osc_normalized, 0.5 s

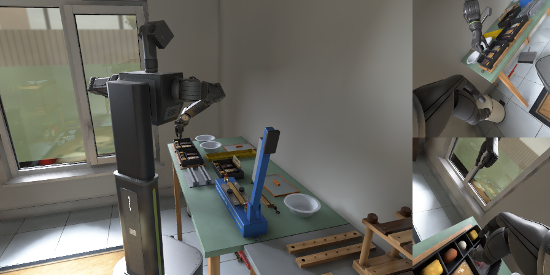R 465 156 86, 1 2 -100, 42 91 3, 15, tips 12 20 104, 13 59 105, 5 36 62, -8 34 55, -18 33 50. L 424 442 140, -1 0 -100, -50 86 0, 5, tips 12 -26 104, 13 -52 106, 5 -36 63, -9 -34 55, -18 -33 50. Base. Camera -903 -905 652, 81 50 -32, 52 -86 -2

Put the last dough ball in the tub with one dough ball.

[0.001, 0.001, 0.000, 0.002, -0.001, -0.015, 0.61, 0.000, -0.010, 0.000, 0.000, 0.006, 0.000, 0.000, 0.000, 0.000, 0.000, 0.000, 0.000, 0.000, 0.000, 0.000, 0.000, 0.000, 0.000, 0.000, 0.000, 0.000, 0.87, 0.000, 0.000, 0.000, 0.000, 0.000, 0.000, 0.000, 0.000, 0.000, 0.000, 0.000, 0.000, 0.000, 0.000, 0.000, 0.000, 0.000, 0.000]
